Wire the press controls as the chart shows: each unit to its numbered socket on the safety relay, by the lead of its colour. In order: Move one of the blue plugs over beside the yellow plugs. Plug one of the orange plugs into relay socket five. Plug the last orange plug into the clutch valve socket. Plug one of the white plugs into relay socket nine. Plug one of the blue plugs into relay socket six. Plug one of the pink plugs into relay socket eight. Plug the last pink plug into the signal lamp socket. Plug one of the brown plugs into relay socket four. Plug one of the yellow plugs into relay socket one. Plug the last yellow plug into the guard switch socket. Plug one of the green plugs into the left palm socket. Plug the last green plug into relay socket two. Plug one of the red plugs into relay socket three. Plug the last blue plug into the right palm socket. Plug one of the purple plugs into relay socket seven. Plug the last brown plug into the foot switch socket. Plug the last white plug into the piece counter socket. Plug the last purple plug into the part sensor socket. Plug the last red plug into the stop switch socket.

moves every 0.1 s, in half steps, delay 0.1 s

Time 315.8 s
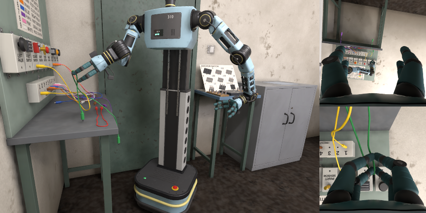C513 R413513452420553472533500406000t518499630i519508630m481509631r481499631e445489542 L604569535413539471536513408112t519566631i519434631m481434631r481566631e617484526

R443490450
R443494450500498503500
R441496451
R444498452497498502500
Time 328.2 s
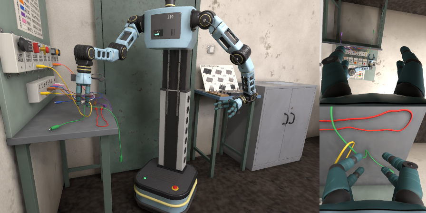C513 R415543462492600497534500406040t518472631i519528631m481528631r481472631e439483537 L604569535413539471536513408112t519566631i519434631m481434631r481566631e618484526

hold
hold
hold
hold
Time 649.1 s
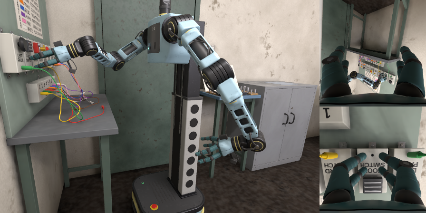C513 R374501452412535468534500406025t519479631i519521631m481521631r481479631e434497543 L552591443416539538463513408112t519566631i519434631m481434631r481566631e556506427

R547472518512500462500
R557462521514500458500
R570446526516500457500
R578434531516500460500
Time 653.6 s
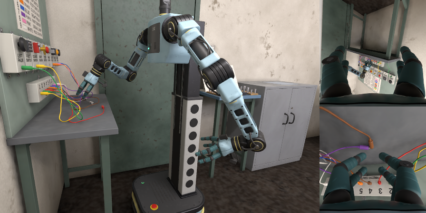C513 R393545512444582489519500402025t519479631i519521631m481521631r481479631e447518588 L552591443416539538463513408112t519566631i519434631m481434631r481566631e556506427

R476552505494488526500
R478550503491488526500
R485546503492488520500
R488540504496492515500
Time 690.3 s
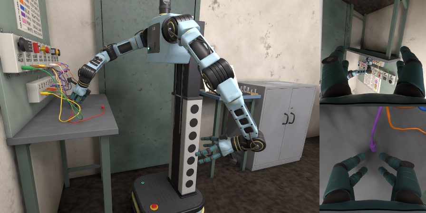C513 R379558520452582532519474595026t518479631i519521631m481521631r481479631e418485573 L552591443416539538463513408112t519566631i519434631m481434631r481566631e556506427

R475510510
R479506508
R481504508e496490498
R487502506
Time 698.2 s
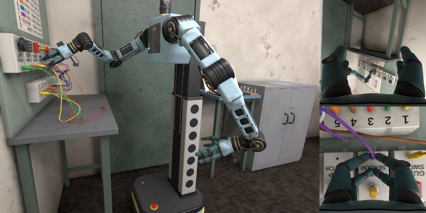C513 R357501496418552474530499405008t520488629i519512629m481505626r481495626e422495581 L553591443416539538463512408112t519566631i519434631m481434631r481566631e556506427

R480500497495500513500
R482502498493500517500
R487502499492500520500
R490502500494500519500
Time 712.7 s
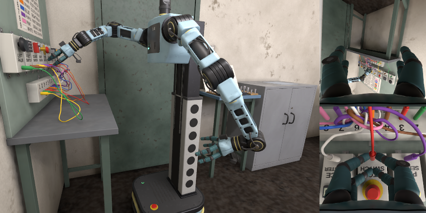C513 R351500519426561472535500406008t519488629i519512629m481506627r481494627e420443602 L552591443416539538463513408112t519566631i519434631m481434631r481566631e556506427

R494498499495500511500i504484492
R501498502492500520500i504484492
R504496502492500523500i504484493
R502496503493500517500i504484493
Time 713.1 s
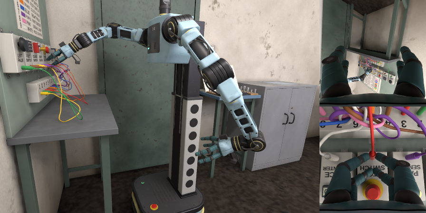C513 R350500519422555471535500406008t519487629i519512629m481506627r481494627e420445602 L552591443416539538463513408112t519566631i519434631m481434631r481566631e556506427

R501498502495498511500i504484493
R498498501t499511496i504482491m500490495r500510495
R493500497t499514495i504479489m500486493r500514493
R488498496t499516493i504475486m500483490r500517490
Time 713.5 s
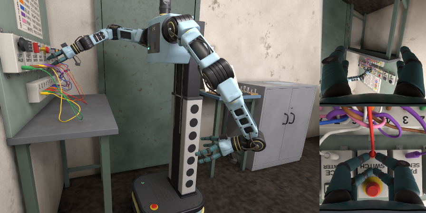C513 R350500519419549469536500407008t519488629i519512629m481506627r481494627e420447604 L552591443416539538463513408112t519566631i519434631m481434631r481566631e556506427

Rt500519491i504472483m500480487r500521487
Rt500520489i503469480m500477485r500524484
Rt500522488i503466477m500474482r500526482
Ri503466477r500526481
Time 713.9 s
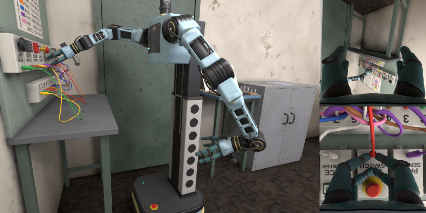C513 R349499519419549469536500407006t518489629i519511629m481505627r481495627e420447603 L553591443416539538463512408112t519566631i519434631m481434631r481566631e556506427

Ri503466477
Rt500517492i502473484m500480487r500520487
R497502500t500506498i501490496m500493497r500507497
R501502502t500499500i500501500m500501500r500499500
Rt500497500i500503500m500503500r500497500
R500502503500500503500
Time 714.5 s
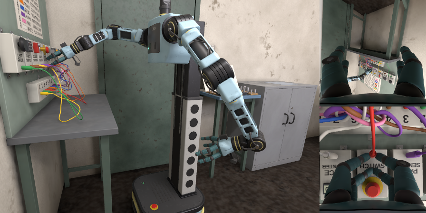C513 R349499519419549469536500407010t519487629i519513630m481507628r481494628e420447603 L553591443416539538463513408112t519566631i519434631m481434631r481566631e556506427

R502506503497502510500
R506510505493502517500
R508508504494502516500
hold
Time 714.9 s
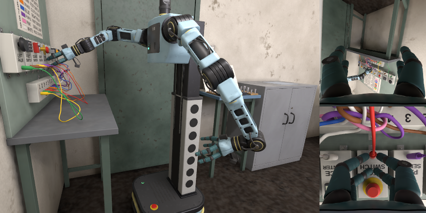C513 R349501519416543468535500406013t519486629i519515629m481508627r481492627e420449604 L552591443416539538463513408112t519566631i519434631m481434631r481566631e556506427

hold
R501500502498500501500
hold
hold
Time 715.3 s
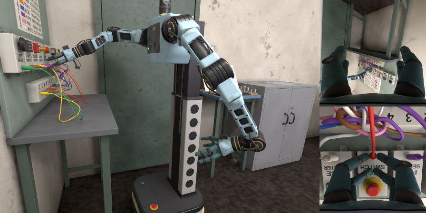C513 R350501519414541468535500406014t519485629i519515629m481508627r481492627e420451604 L552591443416539538463513408112t519566631i519434631m481434631r481566631e556506427

hold
hold
hold
hold
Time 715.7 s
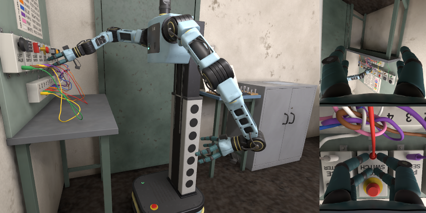C513 R350501519414541468535500406014t519486629i519515629m481508627r481492627e420451604 L552591443416539538463513408112t519566631i519434631m481434631r481566631e556506427

hold
R504500502499500506500t500499502i500503501m500505504r500496504
R504500502497500510500t500501502m500503504r500497504e499504498
R504500502497500510500r500498503
Rt500504500i500502501m500499501
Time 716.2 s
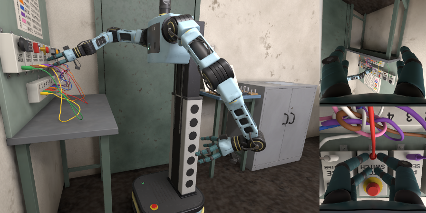C513 R350501519413538468535500406016t519485631i519517630m481511630r481489630e420451604 L552591443416539538463513408112t519566631i519434631m481434631r481566631e556506427

Rt500505499i500494499m500494498r500507498
Rt500514493i500478491m500480489r500521489
R501496502498500501500t500522487i500466480m500469479r500532478
R501494502t500522487i500467480m500471480r500529479
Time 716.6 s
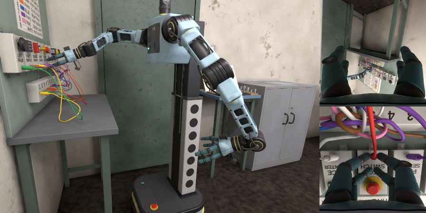C513 R350501519412536467535500406011t519488631i519515630m481507629r481494629e420451604 L552591443416539538463513408112t519566631i519434631m481434631r481566631e556506427

R498494501t500521489i500468481m500473482r500528481
R492494499500500503500t500521488i500467479m500471480r500529479
R488496496i500466479
R482496495
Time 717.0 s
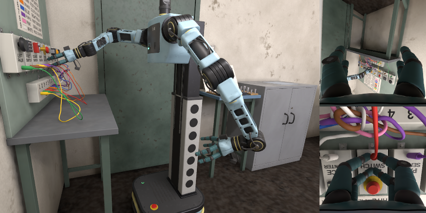C513 R350500519412535467535500406008t519490629i519514630m481505628r481496628e419452604 L553591443416539538463512408112t519566631i519434631m481434631r481566631e556506427

R479498495
R479498495
Rt499522489i500465478m500470479r500530478
hold
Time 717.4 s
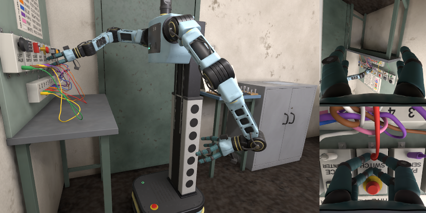C513 R349500519412535467535500406008t519490629i519514630m481505628r481496628e419451603 L553591443416539538463512408112t519566631i519434631m481434631r481566631e556506427

R480500497
Rt500522487m500470478
hold
hold
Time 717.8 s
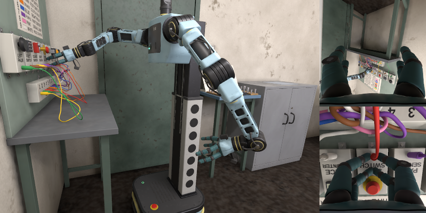C513 R349500519412535467535500406008t519490629i519514630m481505628r481496628e419451603 L553591443416539538463512408112t519566631i519434631m481434631r481566631e556506427

R482500498498500504500
R483500500
R481500501497502507500
R480500499497502507500
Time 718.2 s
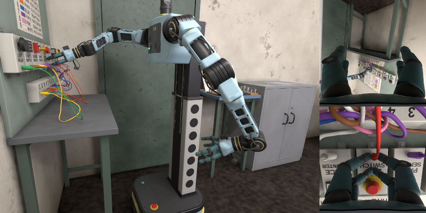C513 R349500519412535467535500406008t519490629i519514630m481505628r481496628e419452604 L553591443416539538463512408112t519566631i519434631m481434631r481566631e556506427

hold
hold
hold
hold
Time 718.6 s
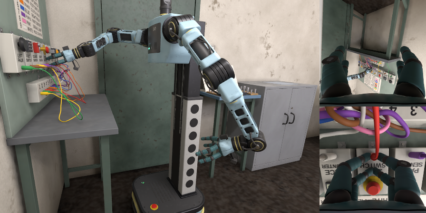C513 R348500519412533467535500406008t519490629i519514630m481505628r481496628e419452604 L553591443416539538463512408112t519566631i519434631m481434631r481566631e556506427

hold
R495498503
R505498507
R505498507
R505496507
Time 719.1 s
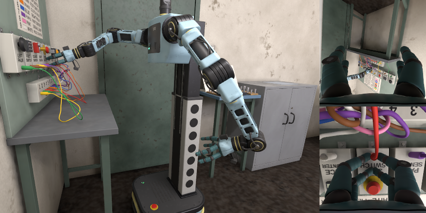C513 R348500519412533467535500406008t519490629i519514630m481505628r481496628e419452604 L553591443416539538463513408112t519566631i519434631m481434631r481566631e556506427

hold
hold
hold
hold
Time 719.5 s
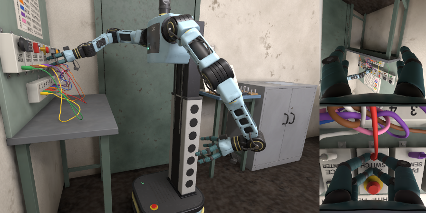C513 R348500519411532467535500406008t519490629i519514630m481505628r481496628e419453605 L552591443416539538464513408112t519566631i519434631m481434631r481566631e556506427

hold
Rt500517491i500472484m500476484r500524484
R503498505t500506498i500490496m500491496r500509496
Rt500499500i500501500m500501500r500499500
Rt500497500i500503500m500503500r500497500
R502498503t500495500i500505500m500505500r500495500
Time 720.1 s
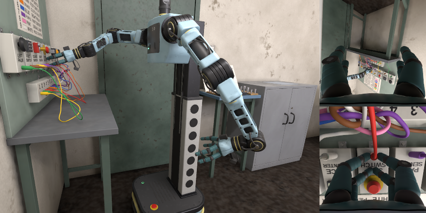C513 R349500519411532467535500406013t519488629i519517630m481507629r481493629e420453605 L552591443416539538463513408112t519566631i519434631m481434631r481566631e556506427

Rt500491501i500507500m500510501r500489501
Ri500507501m500511502r500488502
Ri500502501m500510502
Ri500499501r500494501
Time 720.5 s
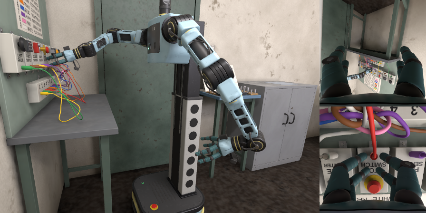C513 R349500519411532467535500406027t519480630i519523631m481516630r481484630e420453605 L552591443416539538463513408112t519566631i519434631m481434631r481566631e556506427

hold
Rt499500501r500498500
R501498502m500501500
R502498503
R513496505501500494500
R524492510504500488500
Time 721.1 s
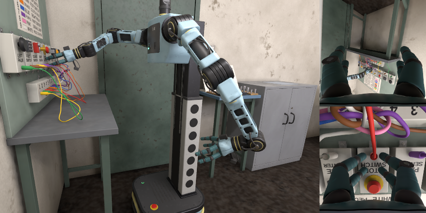C513 R349500519411532467535500406026t518479631i519521631m481520631r481479631e419453605 L552591443416539538463513408112t519566631i519434631m481434631r481566631e556506427

R534484513506500481500
R540476516508500477500e517460520
R550470519510500473500
R562464522512500472500
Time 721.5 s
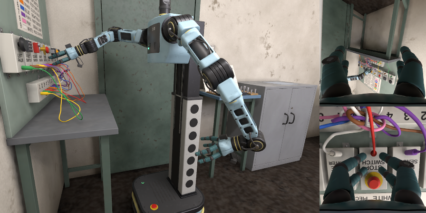C513 R354498521415542468535499406026t518479631i519521631m481521631r481479631e421449608 L552591443416539538463513408112t519566631i519434631m481434631r481566631e556506427

R578462528511500470500
R589460533511500470500
R596460535511500468500
R591462536511500470500
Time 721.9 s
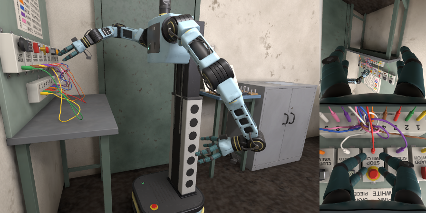C513 R366492526423558472535500406026t518479631i519521631m481521631r481479631e427443614 L552591443416539538463513408112t519566631i519434631m481434631r481566631e556506427

R564474525509500479500
R534488513
hold
hold
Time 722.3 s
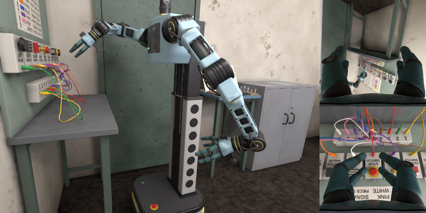C513 R379487530432569475535500406026t518479631i519521631m481521631r481479631e431441619 L553591443416539538463512408112t519566631i519434631m481434631r481566631e556506427

hold
hold
hold
R538500515e514502517
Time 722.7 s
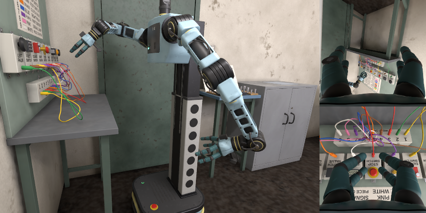C513 R379487530432569475535500406026t518479631i519521631m481521631r481479631e431441619 L552591443416539538463513408112t519566631i519434631m481434631r481566631e556506427

R567500526e526510533
R563498524e524510530
hold
R511500505
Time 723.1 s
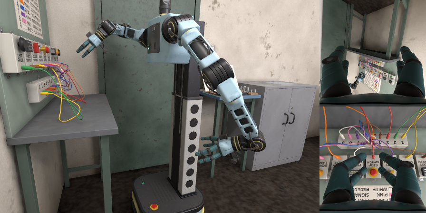C513 R388487534432569475535500406026t518479631i519521631m481521631r481479631e434442623 L553591443416539538463512408112t519566631i519434631m481434631r481566631e556506427

hold
hold
hold
hold
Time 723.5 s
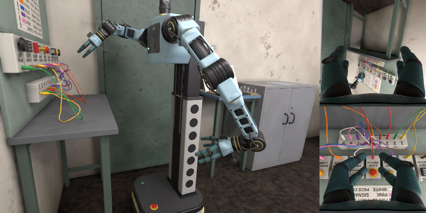C513 R388487534432569475535500406026t518479631i519521631m481521631r481479631e435442623 L552591443416539538463513408112t519566631i519434631m481434631r481566631e556506427

hold
hold
hold
hold
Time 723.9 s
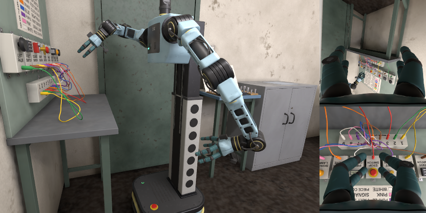C513 R388487534432569475534500406026t518479631i519521631m481521631r481479631e435442623 L552591443416539538463513408112t519566631i519434631m481434631r481566631e556506427

hold
hold
hold
hold
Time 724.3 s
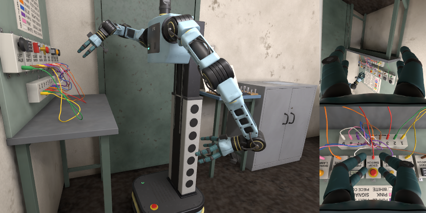C513 R388487534432569475535500406026t518479631i519521631m481521631r481479631e435442623 L552591443416539538463513408112t519566631i519434631m481434631r481566631e556506427

done
